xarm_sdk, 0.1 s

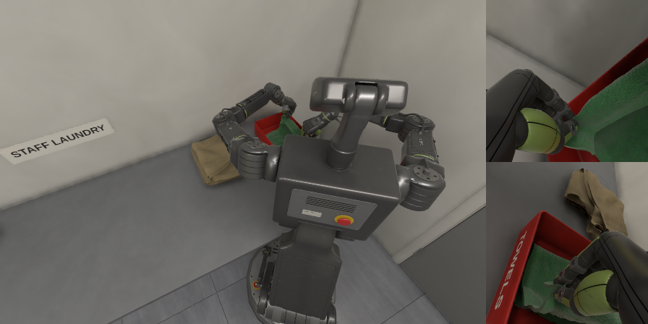R 458 49 134, 8 8 -99, -48 88 3, 0, tips 15 39 125, 22 52 126, 3 50 126, -13 47 122, -27 48 109. L 616 176 135, 10 7 -99, -63 77 0, 0, tips 18 -46 122, 17 -60 127, 3 -51 124, -13 -48 122, -27 -50 109. Base. Camera -408 115 973, 61 19 -77, 25 -97 -4
right.set_servo_cartesian([458.4, 49.3, 133.6, 178.1, 6.4, -151.4])
right.set_gripper_position(0)
right.move_thumb(15.0, 39.0, 124.8)
right.move_index(22.0, 51.6, 126.1)
right.move_middle(2.6, 50.0, 126.0)
right.move_ring(-12.7, 47.3, 121.8)
right.move_little(-27.1, 48.4, 109.4)
left.set_servo_cartesian([615.7, 176.3, 135.4, -179.8, 7.0, -140.7])
left.set_gripper_position(0)
left.move_thumb(17.5, -45.9, 122.0)
left.move_index(16.5, -60.3, 126.6)
left.move_middle(3.4, -50.9, 124.2)
left.move_ring(-12.6, -48.0, 122.0)
left.move_little(-27.2, -50.5, 108.8)
base.move(0.0, 0.0, 0.0)

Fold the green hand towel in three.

right.set_servo_cartesian([467.1, 39.5, 122.4, 178.4, 5.6, -149.9])
right.move_thumb(19.7, 73.2, 107.4)
right.move_index(18.6, 30.1, 116.2)
right.move_middle(4.6, 40.1, 120.7)
right.move_ring(-12.7, 47.2, 121.8)
left.set_servo_cartesian([624.5, 166.4, 124.9, -179.7, 6.2, -140.2])
left.move_thumb(19.3, -69.9, 109.1)
left.move_index(19.4, -37.0, 117.5)
left.move_middle(4.2, -44.7, 120.4)
left.move_little(-27.6, -51.0, 108.8)
base.move(-0.1, 0.0, 0.0)
